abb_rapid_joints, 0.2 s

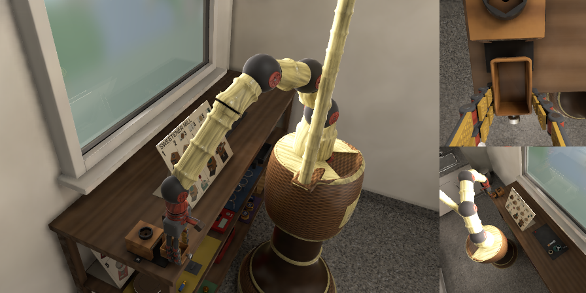R joints -76 36 27 75 1 42 62, 183 642 877, -1 -1 -100, 23 -97 1, 55. Torso joints 265. Base. Camera -338 1153 1823, 48 -66 -58, -79 -61 4
MoveAbsJ [-76.3,36.5,27.0,74.8,0.8,42.1,62.3], vmax, fine, tool0;
g_MoveTo 54.7;
Set_torso [265.2];
Set_base [0.0,0.0,0.0];

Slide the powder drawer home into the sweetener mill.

MoveAbsJ [-75.5,38.2,26.9,73.4,0.7,41.6,62.1], vmax, fine, tool0;
g_MoveTo 45.1;
Set_base [0.1,0.0,0.0];
